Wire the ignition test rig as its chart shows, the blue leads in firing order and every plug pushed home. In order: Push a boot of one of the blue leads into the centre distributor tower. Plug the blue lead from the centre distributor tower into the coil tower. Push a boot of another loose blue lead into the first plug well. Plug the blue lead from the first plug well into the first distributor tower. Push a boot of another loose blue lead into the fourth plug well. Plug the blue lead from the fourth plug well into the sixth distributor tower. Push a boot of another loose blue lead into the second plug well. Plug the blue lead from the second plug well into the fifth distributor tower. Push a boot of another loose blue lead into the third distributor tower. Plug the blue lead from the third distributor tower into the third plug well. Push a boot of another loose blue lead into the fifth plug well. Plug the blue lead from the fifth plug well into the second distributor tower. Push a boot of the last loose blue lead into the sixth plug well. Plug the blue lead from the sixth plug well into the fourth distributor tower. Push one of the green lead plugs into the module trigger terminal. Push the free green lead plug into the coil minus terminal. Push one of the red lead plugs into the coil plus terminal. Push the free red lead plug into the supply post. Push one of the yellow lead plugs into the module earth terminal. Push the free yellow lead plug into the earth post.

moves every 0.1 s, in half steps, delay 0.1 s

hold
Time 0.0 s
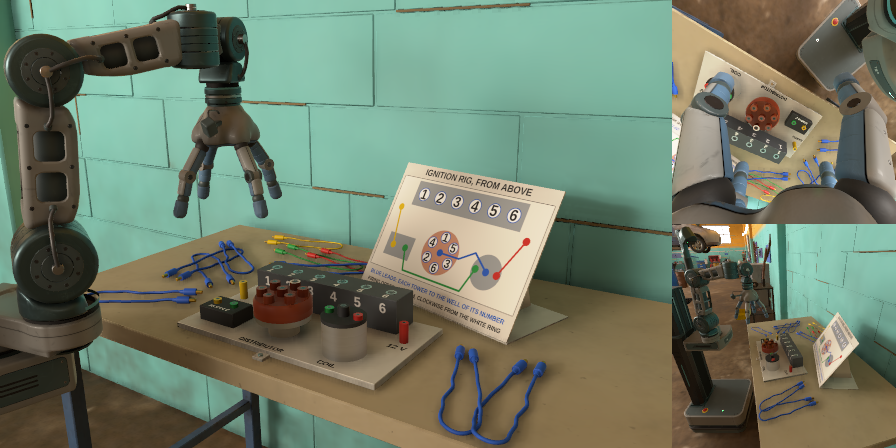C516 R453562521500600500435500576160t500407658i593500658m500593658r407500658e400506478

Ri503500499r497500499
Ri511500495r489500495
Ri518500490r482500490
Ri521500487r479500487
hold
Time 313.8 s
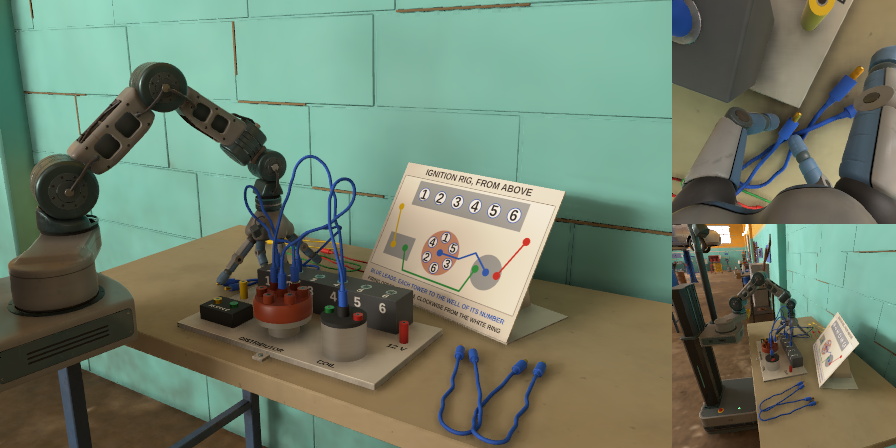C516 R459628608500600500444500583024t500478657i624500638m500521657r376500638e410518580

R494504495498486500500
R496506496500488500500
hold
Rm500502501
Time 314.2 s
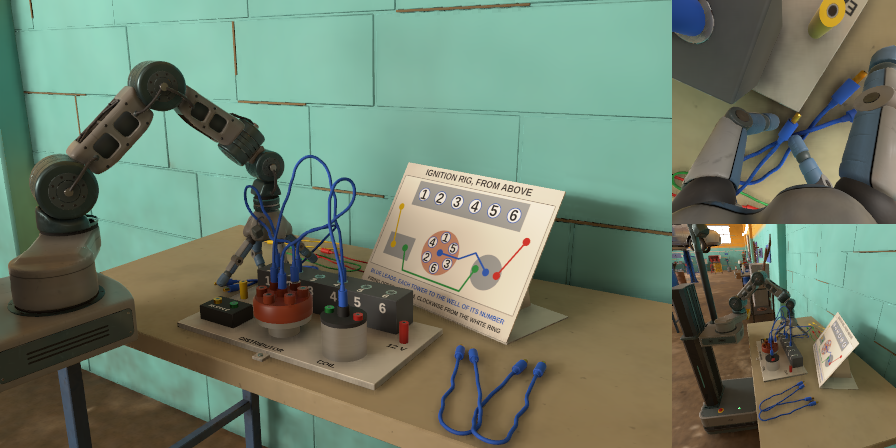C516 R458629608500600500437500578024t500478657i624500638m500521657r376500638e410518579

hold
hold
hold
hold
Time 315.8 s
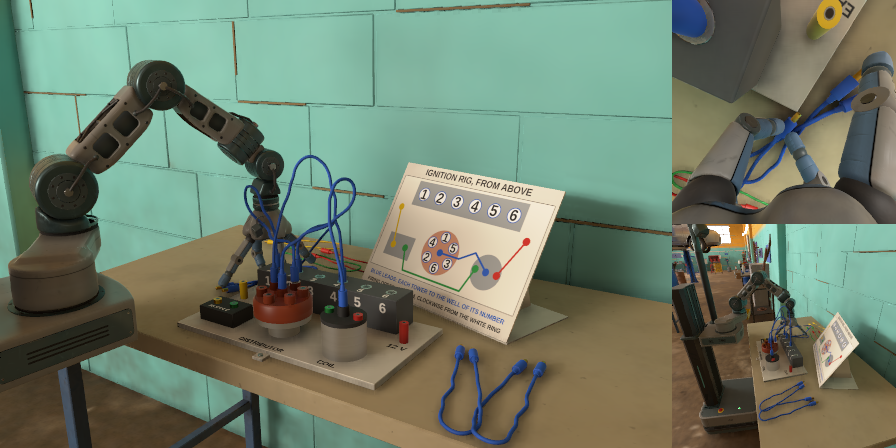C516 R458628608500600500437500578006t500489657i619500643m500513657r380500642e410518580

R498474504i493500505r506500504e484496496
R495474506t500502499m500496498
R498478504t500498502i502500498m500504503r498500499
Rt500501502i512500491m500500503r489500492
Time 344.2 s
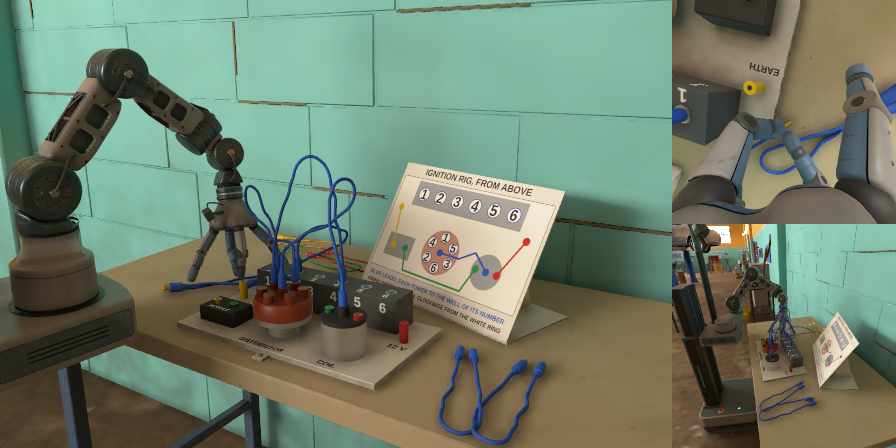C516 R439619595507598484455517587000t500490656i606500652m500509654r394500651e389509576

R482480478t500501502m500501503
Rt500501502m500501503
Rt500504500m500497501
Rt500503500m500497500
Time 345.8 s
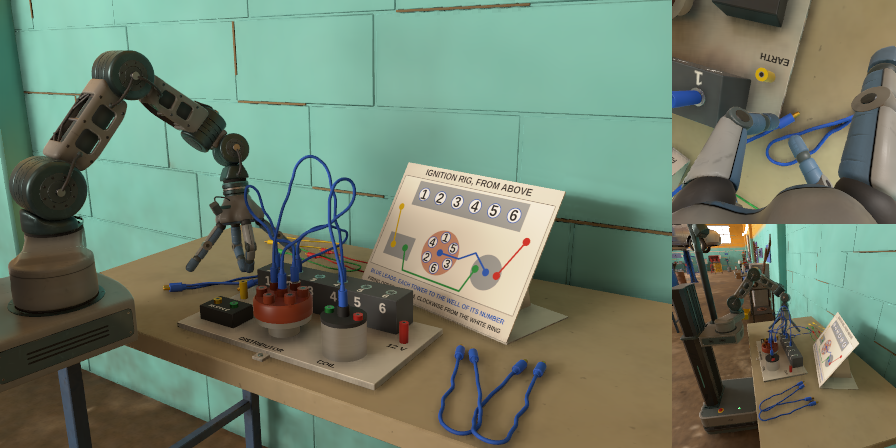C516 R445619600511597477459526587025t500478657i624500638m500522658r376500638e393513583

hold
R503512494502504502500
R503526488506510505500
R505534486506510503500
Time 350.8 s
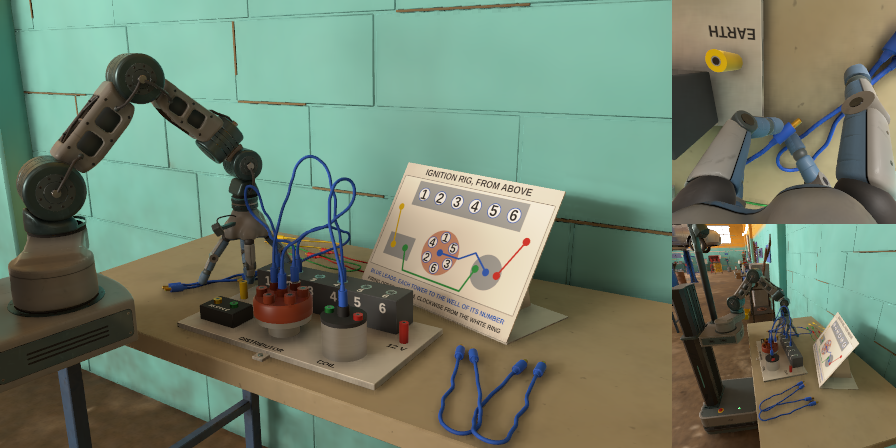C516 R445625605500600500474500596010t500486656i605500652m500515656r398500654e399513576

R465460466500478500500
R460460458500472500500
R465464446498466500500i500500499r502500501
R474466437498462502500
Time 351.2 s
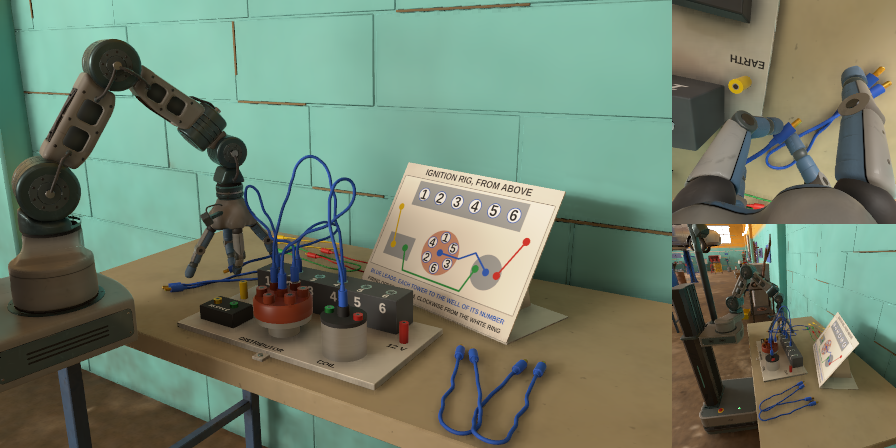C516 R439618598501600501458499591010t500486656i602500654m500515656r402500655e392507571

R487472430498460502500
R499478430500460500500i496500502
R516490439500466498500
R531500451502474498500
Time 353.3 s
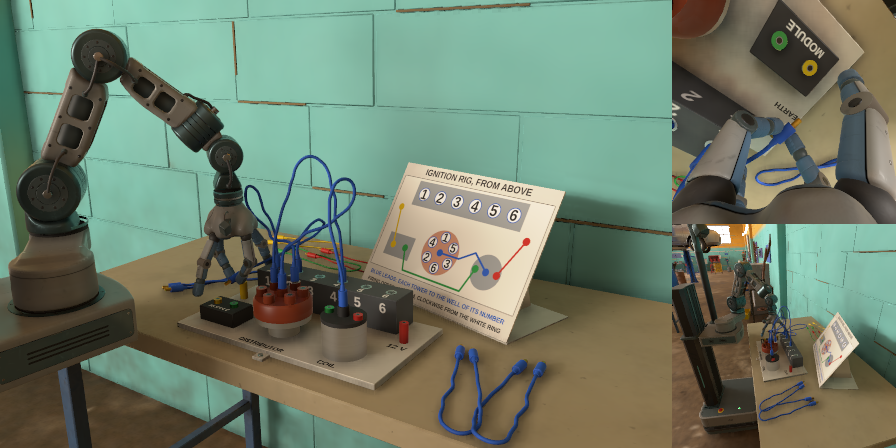C516 R443618576502600503425500566009t500486656i597500656m500514656r403500656e391503561

R496514496
R498508498
hold
R500500500
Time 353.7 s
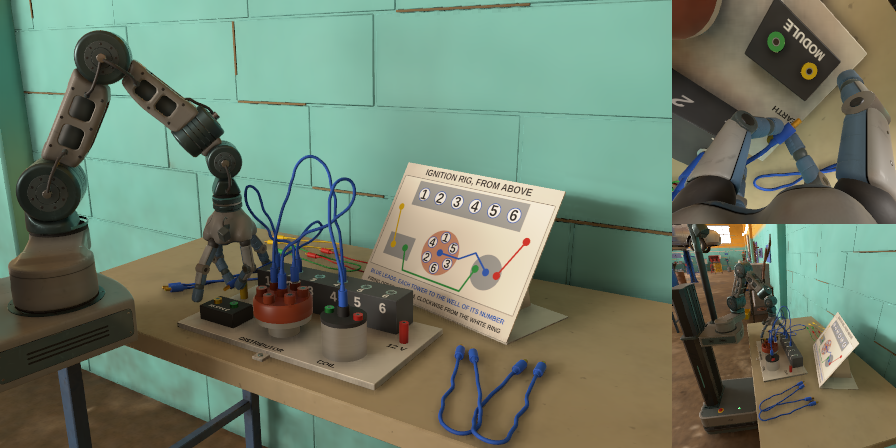C516 R443619576502600503425500566009t500486656i597500656m500514656r403500656e392504561

hold
hold
R498506498498500498500
R496512496
R498516498
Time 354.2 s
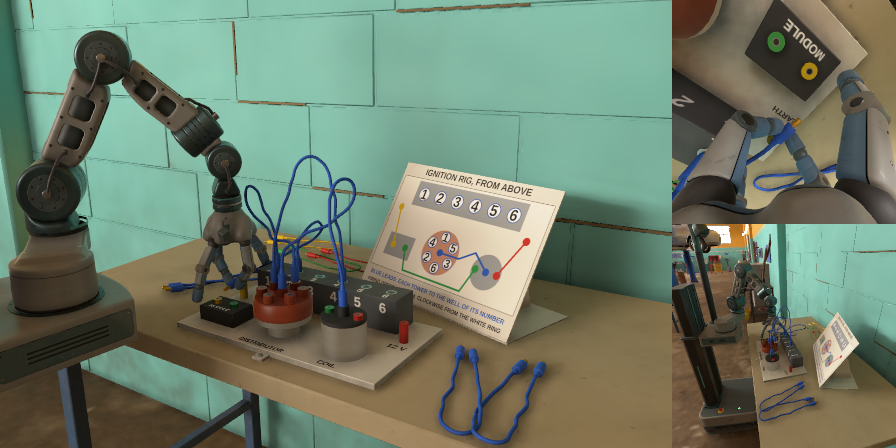C516 R443620575503600502425501566009t500486656i597500656m500514656r403500656e392504561

R502516502e506514501
R502510502e502510500
hold
hold
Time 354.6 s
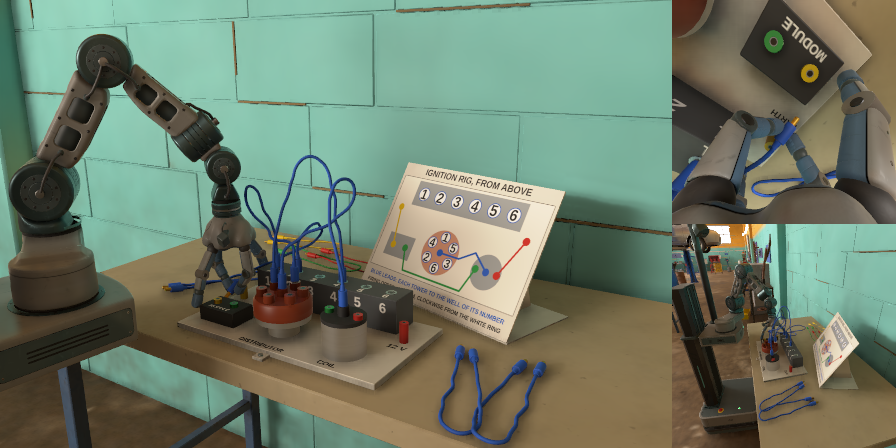C516 R442622575503600502425501566009t500486656i597500656m500514656r403500656e393505561

hold
R494490501
R481478504500502502500
R463464524498508502500
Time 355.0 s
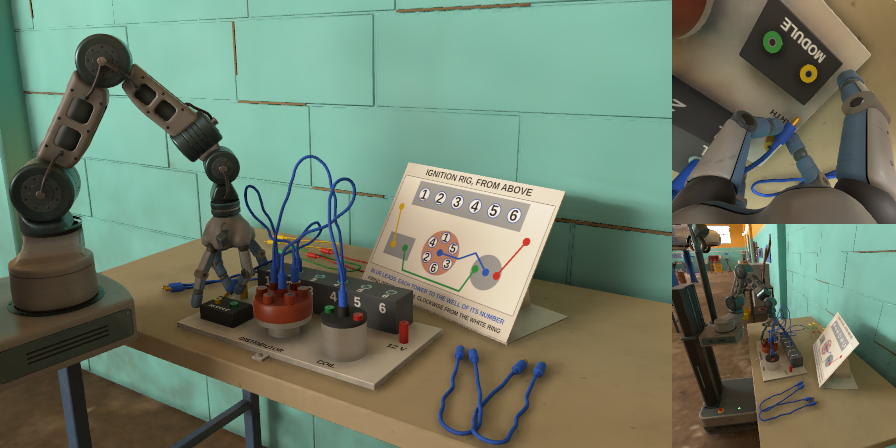C516 R442621575503600502425501566009t500486656i597500656m500514656r403500656e390504561

R449454549498514504500
R447442563498518504500
R457430564498518504500
R476418558498516502500
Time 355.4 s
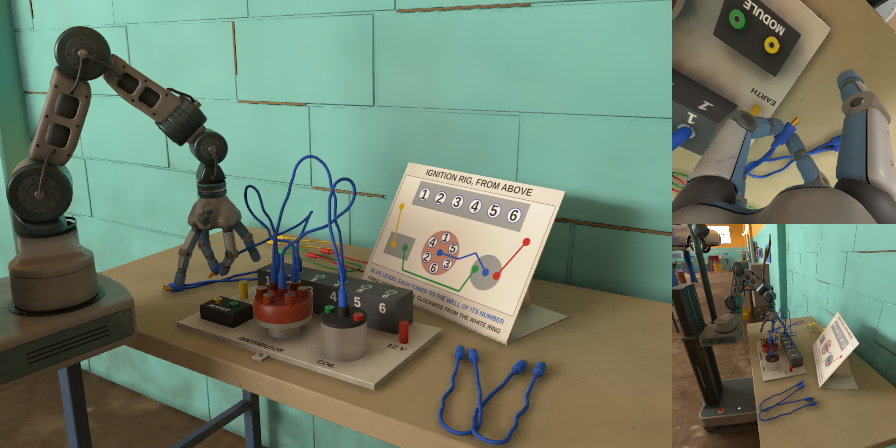C516 R432610585501600500433501574009t500486656i597500656m500514656r403500656e378500561

R492408553500516502500
R503402547500516502500
R510402539500514500500
R522402524502512498500
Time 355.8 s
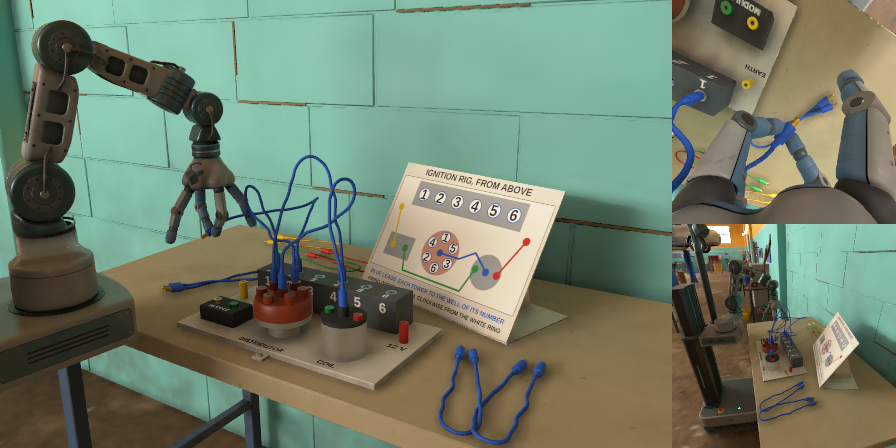C516 R430591596501600499442501581009t500486656i597500656m500514656r403500656e372498561

R535400508504510498500
R547404489504510496500
R551410475505508494500
R547422455505508492500
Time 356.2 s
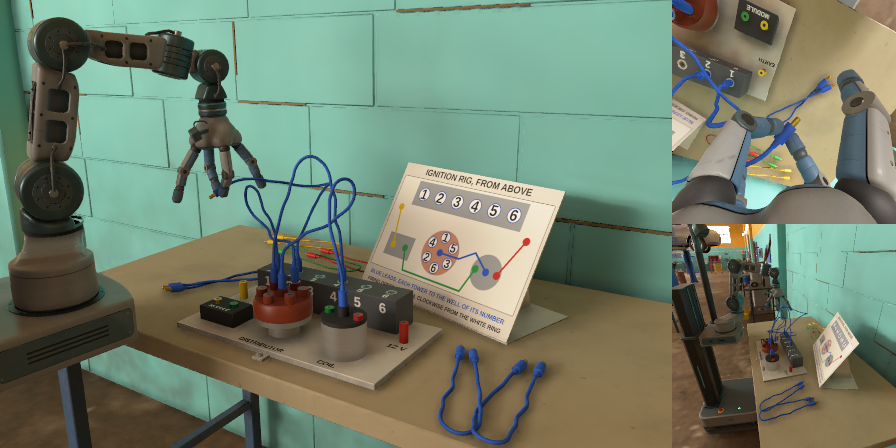C516 R437570597504600502448501585009t500486656i597500656m500514656r403500656e373497559

R542440430505510490500
R528466408505510488500
R513490397505510488500
R505502392505510488500
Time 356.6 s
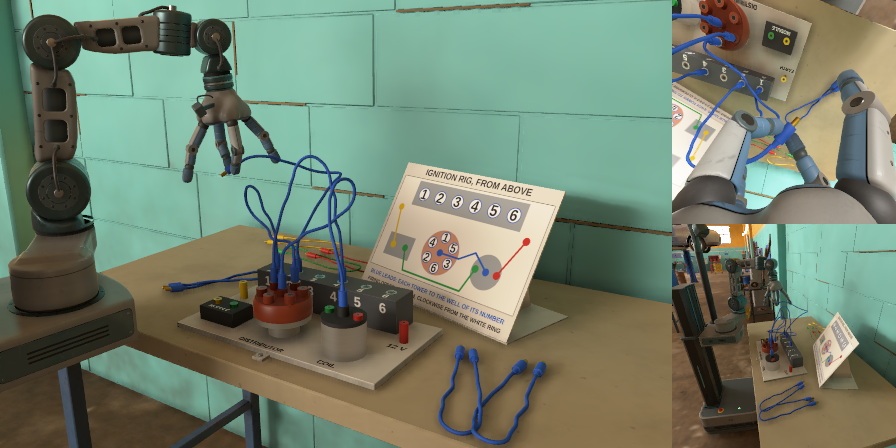C516 R444560581512599505454501589009t500486656i597500656m500514656r403500656e367496555

R503508394505510488500
R496520401505510490500e464502502
R491530413503510490500e471502505
R489530434501508492500
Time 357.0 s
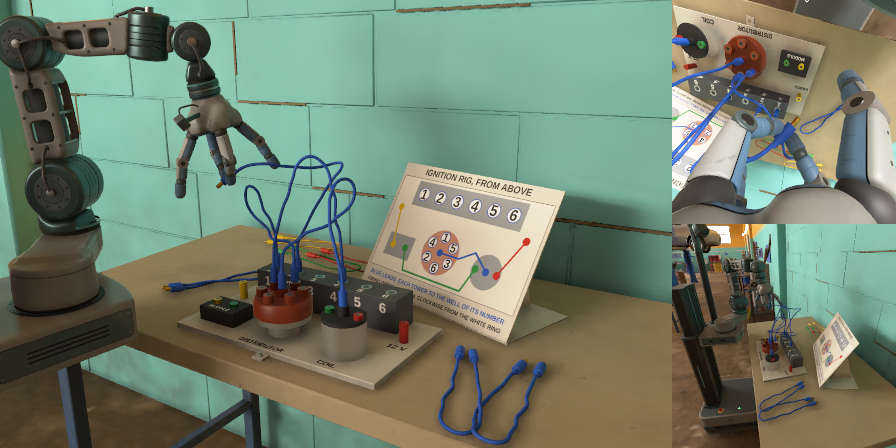C516 R444563560520598509460500592009t500486656i597500656m500514656r403500656e359497556

R492524459
R496514481
hold
R500500500
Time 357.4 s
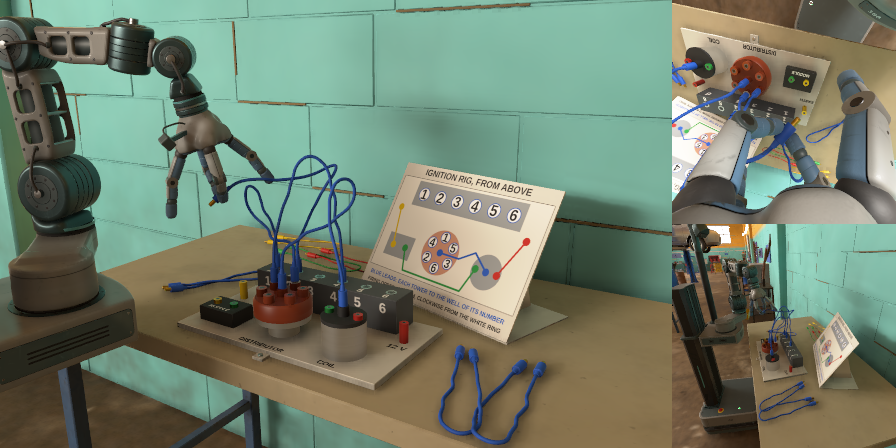C516 R443567552523597509463500593009t500486656i597500656m500514656r403500656e358497557

R500500500
hold
hold
hold
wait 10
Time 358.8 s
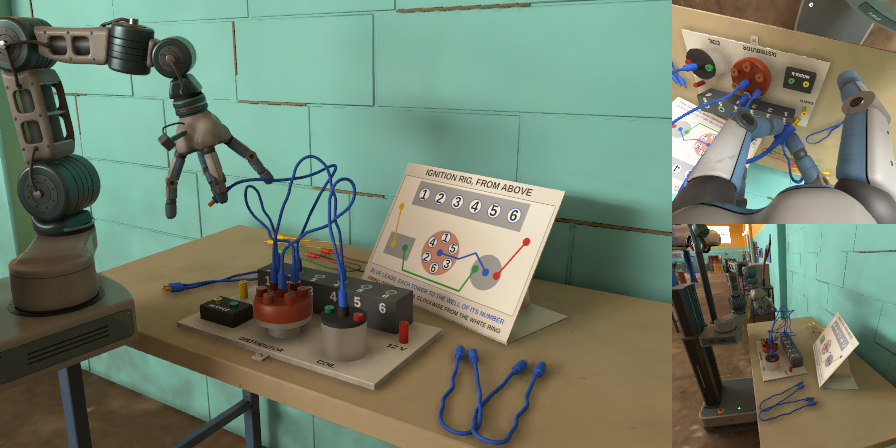C516 R443567552523597508463501593009t500486656i597500656m500514656r403500656e358497557

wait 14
R502500500
R504500502 B498500500
R506500505 B497500500
R506498505 B496500500
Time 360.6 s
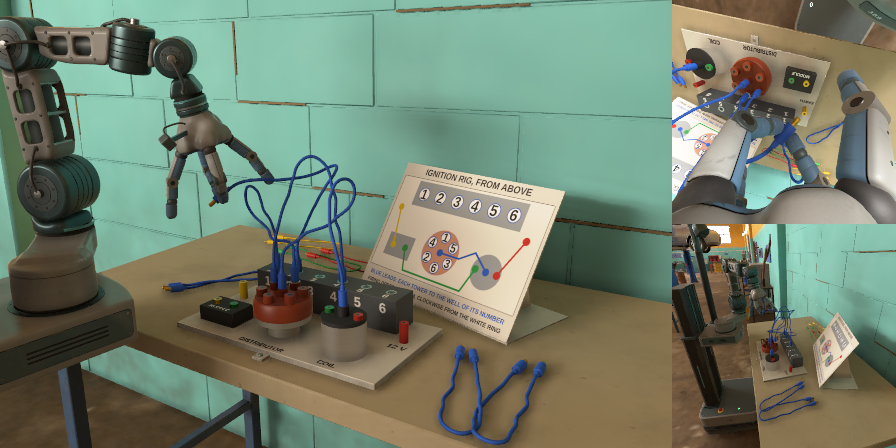C516 R443567552523597508463501593009t500486656i597500656m500514656r403500656e358497556

R507500509 B494500500
R509500511 B493500500
R509500511 B492500499
R513500513 B491500499
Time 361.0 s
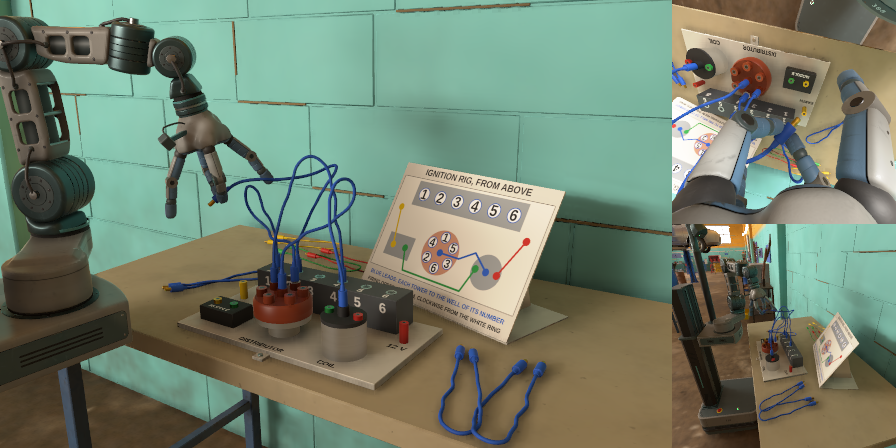C516 R443567552523597508463501593009t500486656i597500656m500514656r403500656e357497553

R514500516 B490500500
R514500516 B489500500
R516500518 B488500500
R518500518502502498500 B487500500
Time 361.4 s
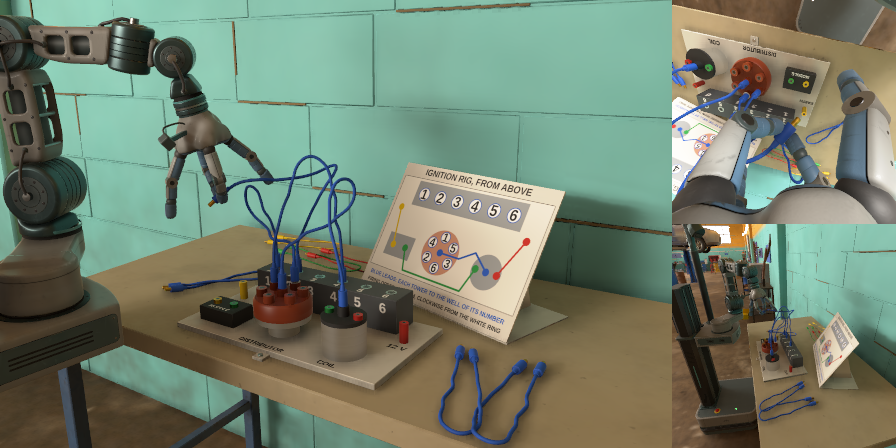C516 R443567552522597508463501593009t500486656i597500656m500514656r403500656e357497549

R518500520 B487500500
R518500520 B486500499
R520500522 B485500499
R522498522 B484500500
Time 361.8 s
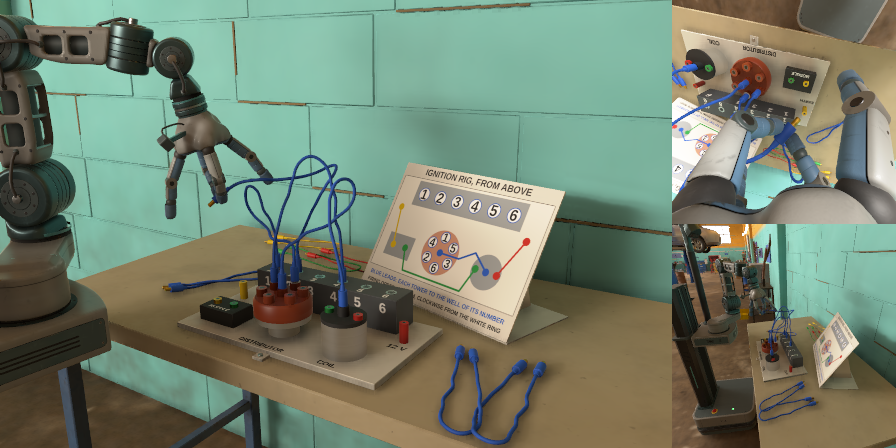C516 R443567552523597509464500593009t500486656i597500656m500514656r403500656e356497545

R522500524 B484500500
R522500524 B484500500
R522500524 B484500500
R522500524 B483500500
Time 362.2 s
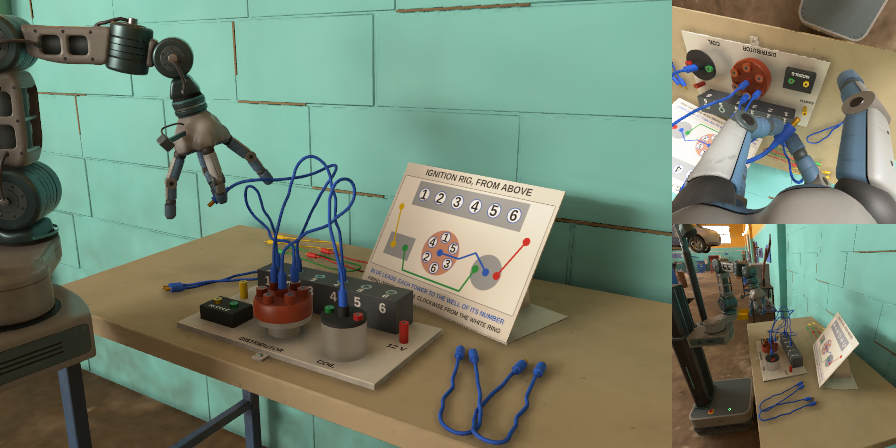C516 R443567552523597509464500593009t500486656i597500656m500514656r403500656e357497539

R522500524 B483500500
R524498525 B484500500
R524500525 B484500500
R522502524 B484500500
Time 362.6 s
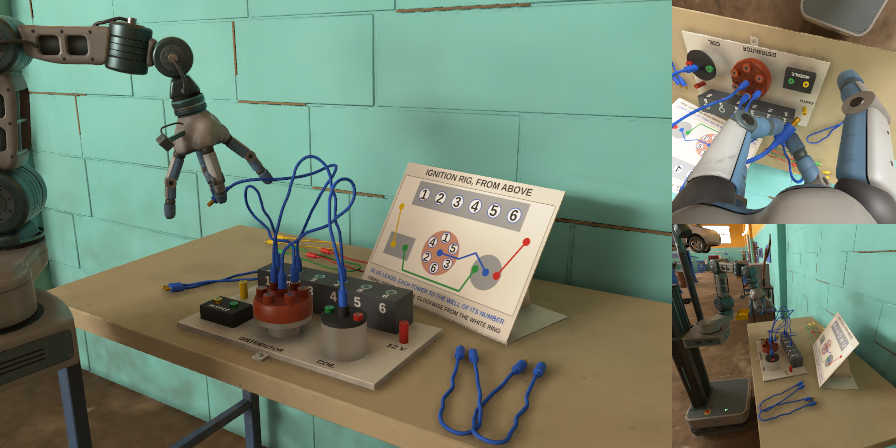C516 R443567552523597509464500593009t500486656i597500656m500514656r403500656e357497535

R520500524 B484500500
R522500524 B484500500
R522500522 B485500500
R520500520 B485500500
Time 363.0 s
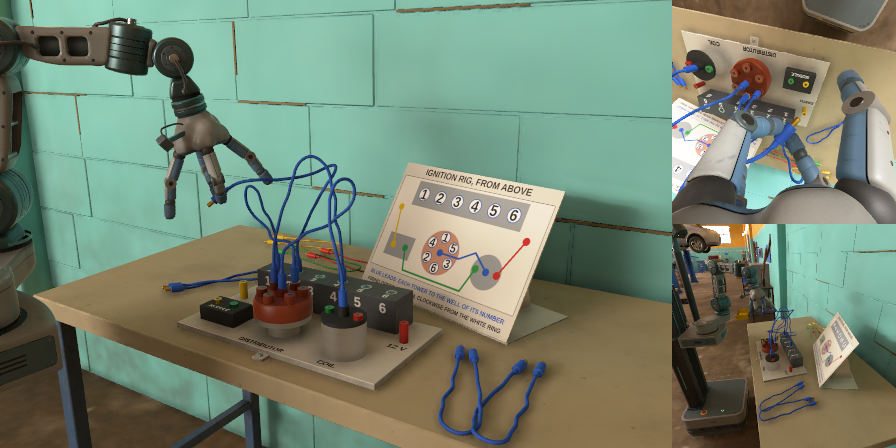C516 R442567551523597509464500593009t500486656i597500656m500514656r403500656e357498531

R518500520 B486500500
R516498520 B487500500
R516500520 B488500500
R516500518 B489500500
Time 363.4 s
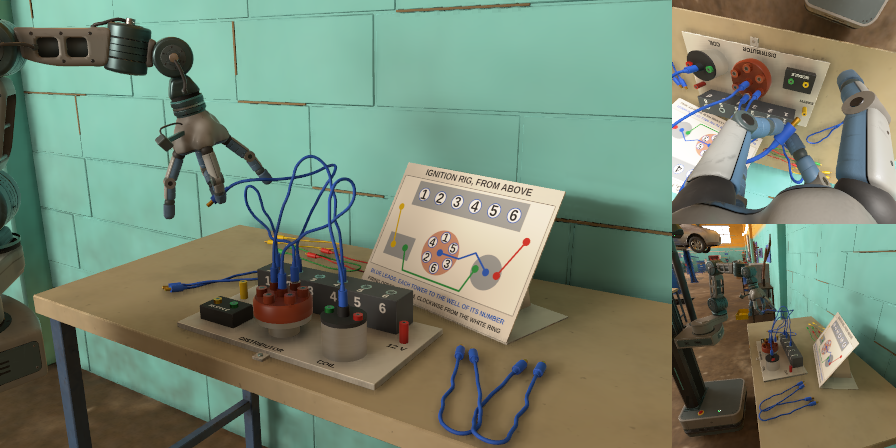C516 R442567551523597509464500593009t500486656i597500656m500514656r403500656e358498528

R514500516 B490500500
R513500513 B490500500
R511500511 B491500500
R509500509 B493500500
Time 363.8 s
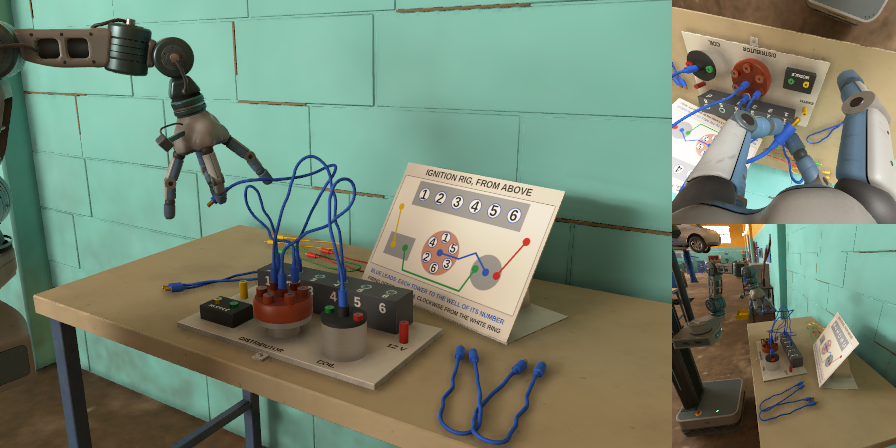C516 R442567551523597509464500593009t500486656i597500656m500514656r403500656e358499526

R509500509 B495500500
R507500509 B496500500
R504500504 B496500500
R502500502
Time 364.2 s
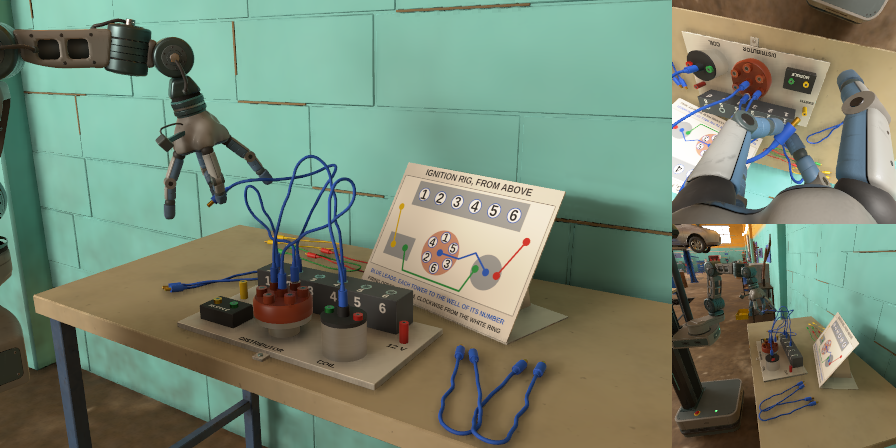C516 R442567551523597509464500593009t500486656i597500656m500514656r403500656e358499525

hold
hold
hold
R500500500
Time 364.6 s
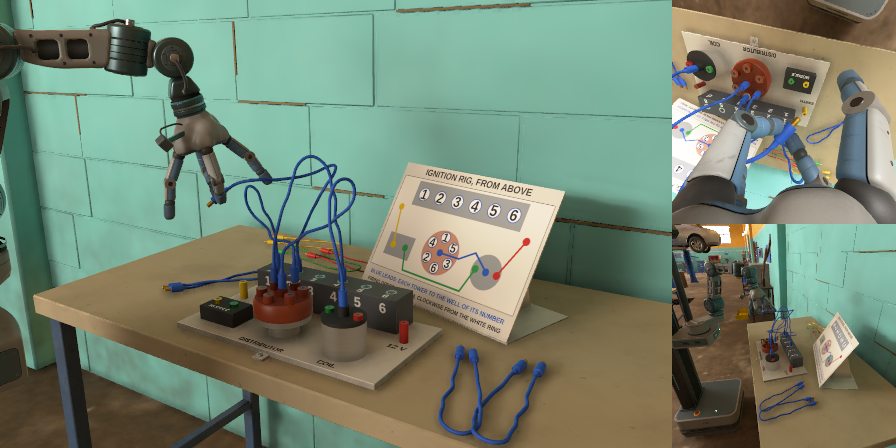C516 R442567551523597509464500593009t500486656i597500656m500514656r403500656e358499525

hold
hold
hold
hold
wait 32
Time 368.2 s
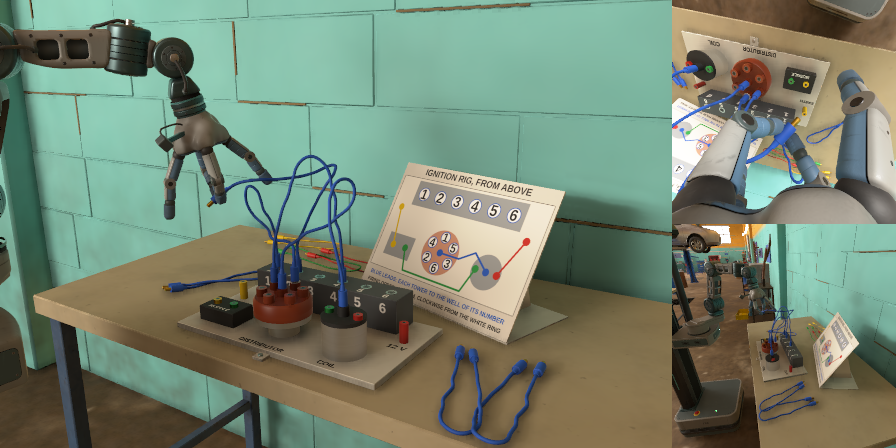C516 R442567551523597509464500593009t500486656i597500656m500514656r403500656e358499525

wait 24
R499512488503500492500
R499526472506502485500
R499546452509504475500
R506562440514504465500
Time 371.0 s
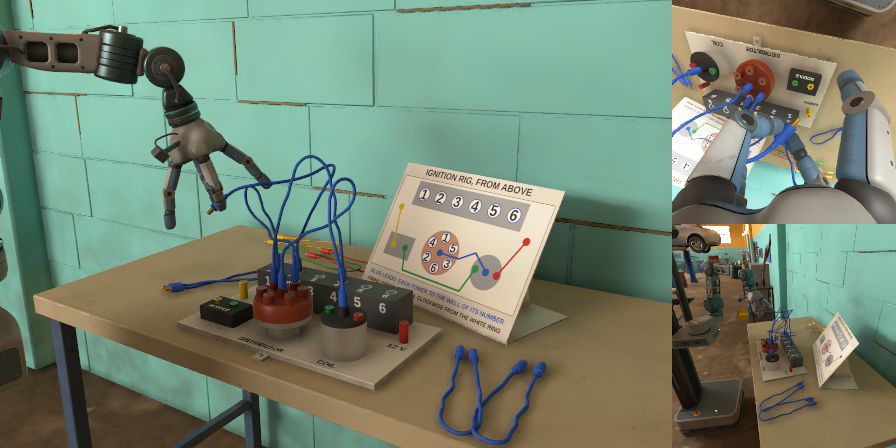C516 R443572546533594512465500594009t500486656i597500656m500514656r403500656e352498522

R526566444515504457500
R547562457515506453500
R561558472515506457500
R566552487512506465500
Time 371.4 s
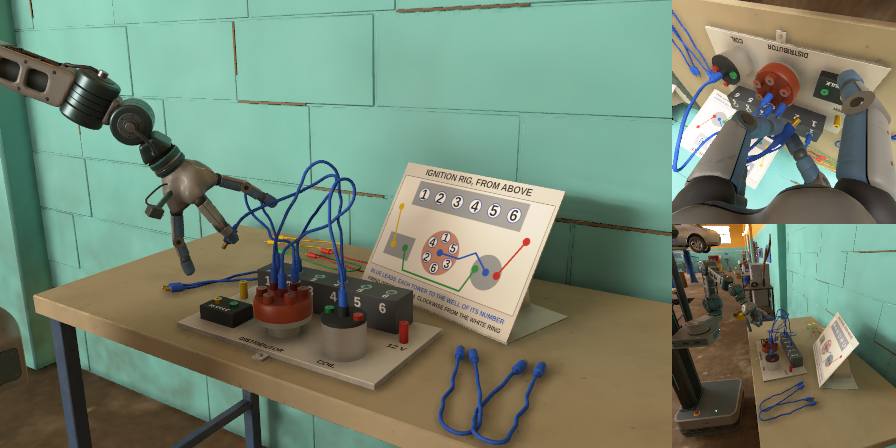C516 R452585537560577520468500595009t500486656i597500656m500514656r404500656e352499519

R557548498506504477500
R544546505503502488500
R532540505
R523532506
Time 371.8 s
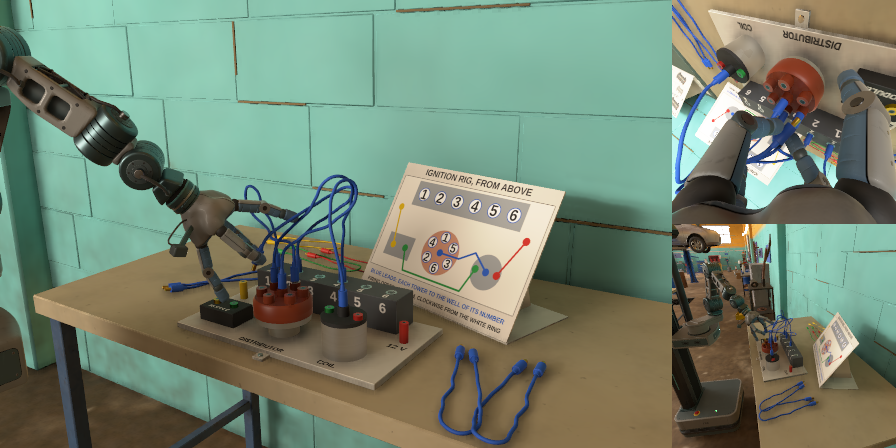C516 R462595537568570522470500595009t500486656i597500656m500514656r403500656e364502519

R514520505
hold
hold
hold
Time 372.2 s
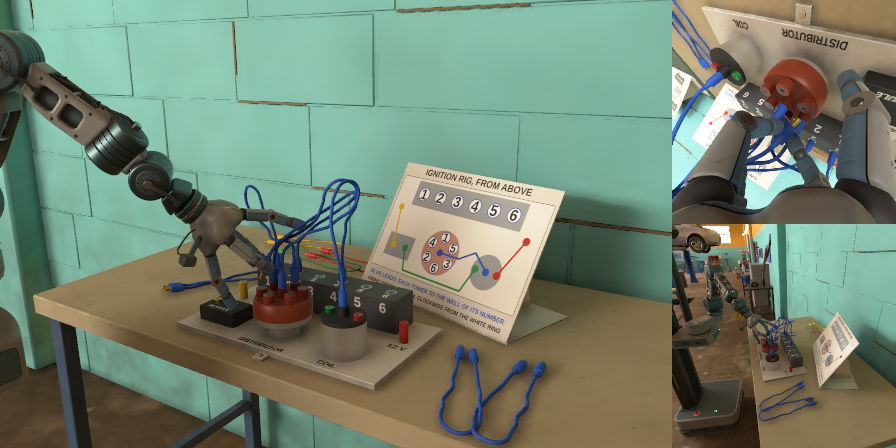C516 R464597538569569522470500595009t500486656i597500656m500514656r403500656e367504519

hold
hold
hold
hold
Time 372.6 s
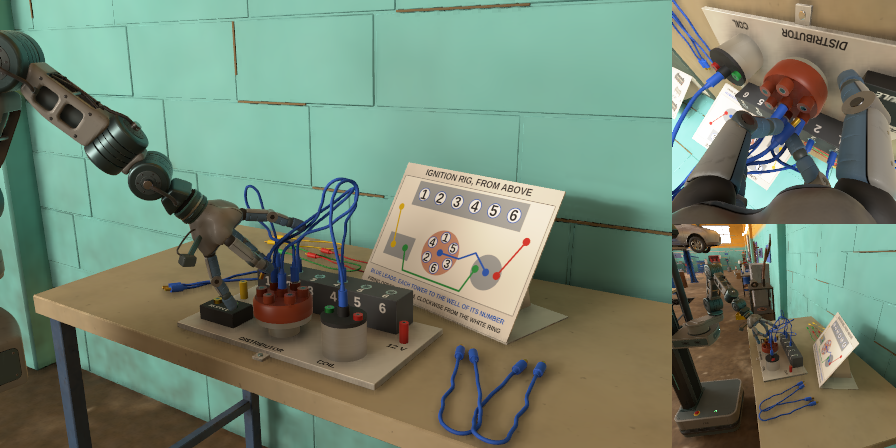C516 R464597538569570522470500595009t500486656i597500656m500514656r404500656e367504519

hold
hold
hold
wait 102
R502510500501492490500
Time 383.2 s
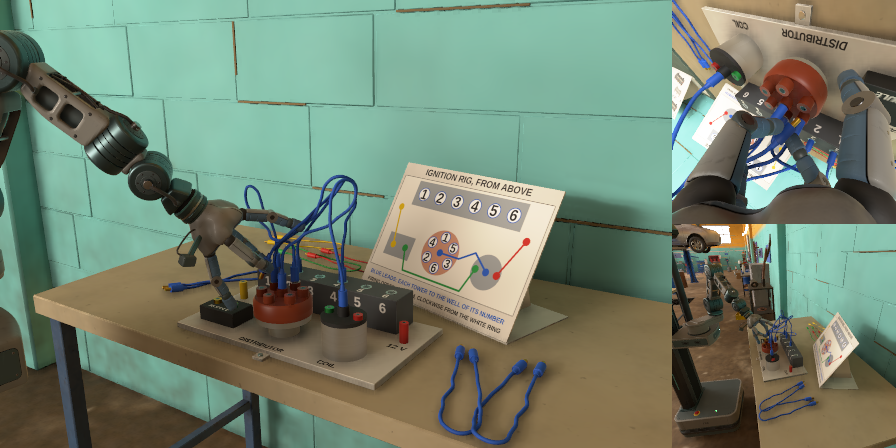C516 R464597538568570522470500595009t500486656i597500656m500514656r405500657e367504519

R504520500504486480500
R502520498504488482500
R500516500501492488500
R498512500
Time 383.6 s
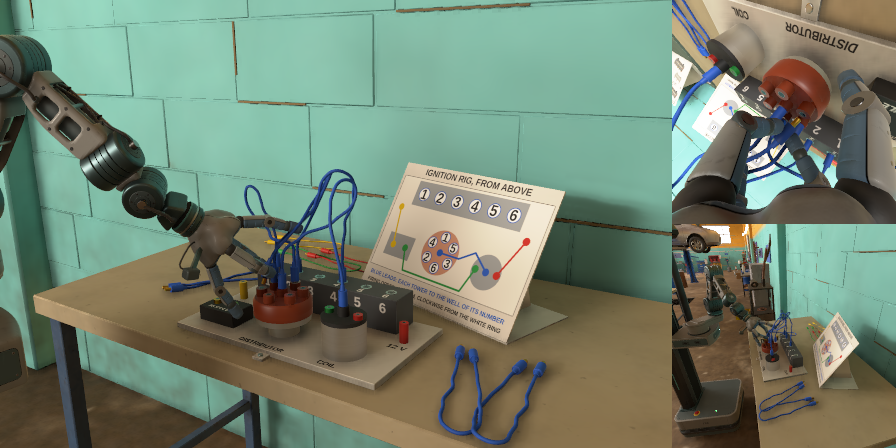C516 R465600538574562528463502593009t500486656i597500656m500514656r405500657e371506516

R498508500
R498506498502500500500
R498508498
hold
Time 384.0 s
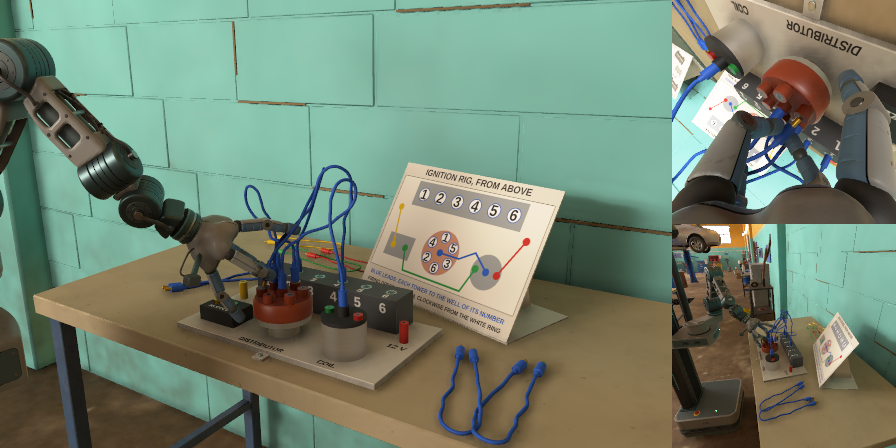C516 R464601538575560530461503592009t500486656i597500656m500514656r405500657e372507516

R498508500
hold
hold
hold
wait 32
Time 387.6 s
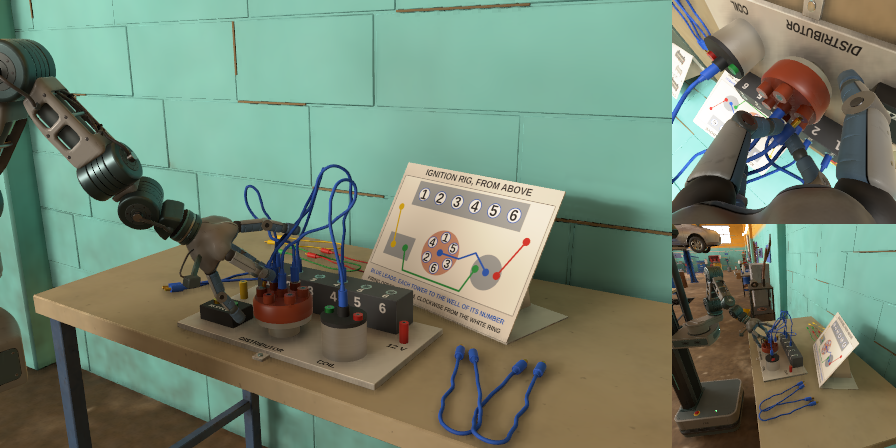C516 R464601538575559530461503592009t500486656i597500656m500514656r404500657e372507516

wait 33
R498504500
R498502500
R498502498
R496502498
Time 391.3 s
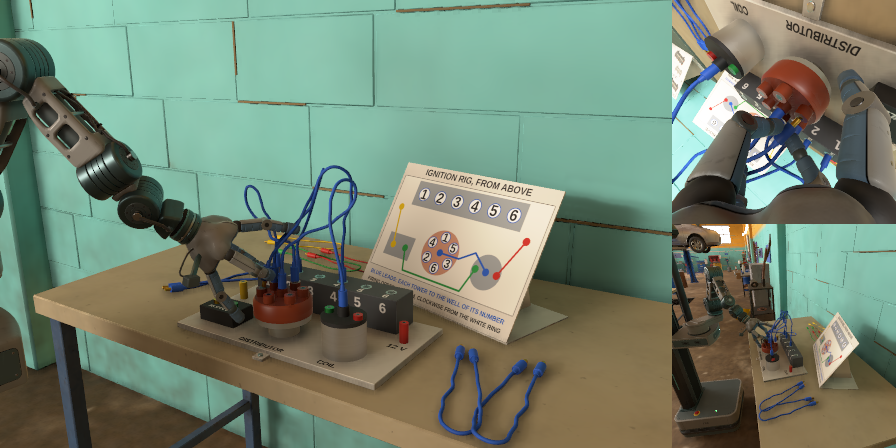C516 R464601538575560530461503592009t500486656i597500656m500514656r404500657e371507516

R496506498
R498508498
hold
hold
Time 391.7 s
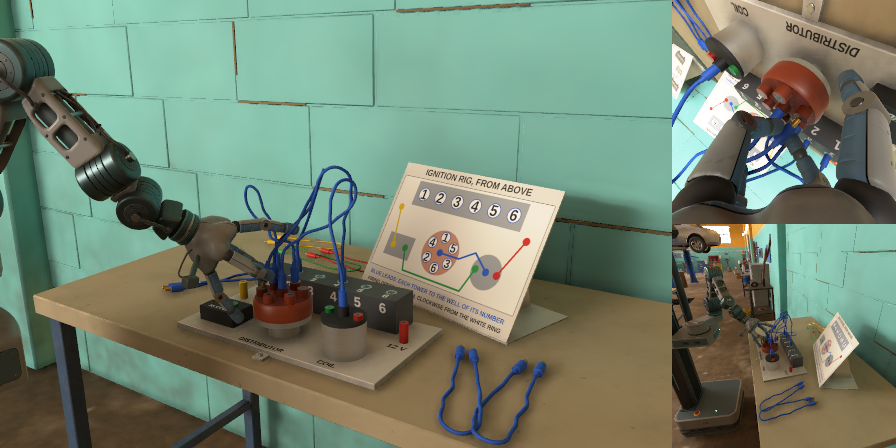C516 R464601538575559530461502592009t500486656i597500656m500514656r404500657e372507515

R498508500
hold
hold
hold
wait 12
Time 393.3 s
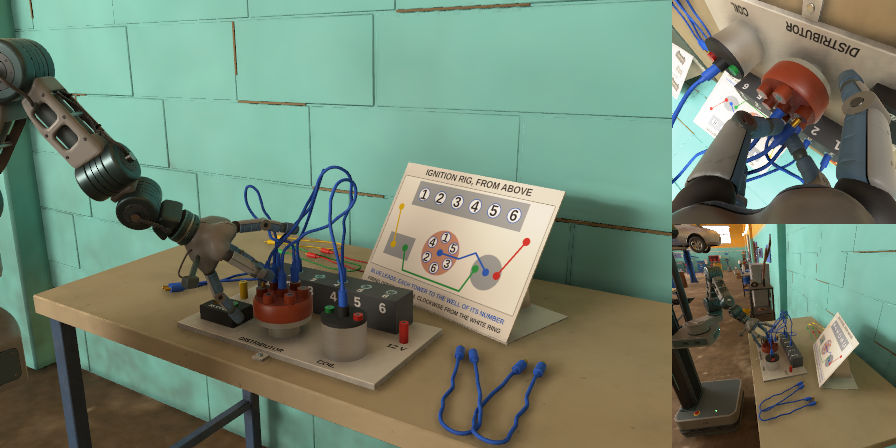C516 R463602537574560530461502592009t500486656i597500656m500514656r404500656e372507515

hold
hold
hold
hold
R500500500
